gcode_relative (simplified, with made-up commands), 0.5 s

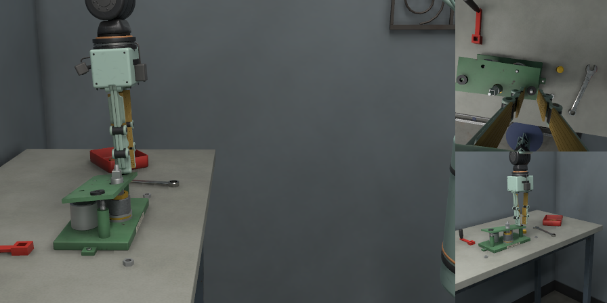R 486 -702 114, 1 7 -100, -82 -58 -5, 37. Base. Camera 1315 198 440, -78 -58 -25, -60 80 0

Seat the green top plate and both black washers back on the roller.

G91 G1 X1.7 Y1.0 Z38.6 A0.0 B0.0 C0.8 S36.7
